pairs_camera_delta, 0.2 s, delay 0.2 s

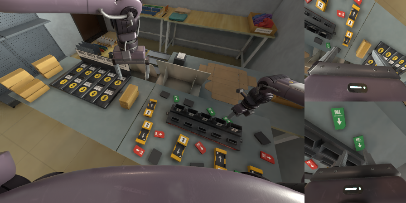R 512 92 686, -2 59 81, 96 -22 18, 50. L -83 -117 483, 0 59 81, -100 0 0, 110. Base. Head 0 54. Camera 1551, 0 -58 -81

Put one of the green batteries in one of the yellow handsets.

R: position x=+15 y=+15 z=+39 rotation rx=+0.5 ry=-4.7 rz=-8.2 | L: position x=+0 y=+0 z=+0 | base forward=+0 left=+0 turn_left=+0.0
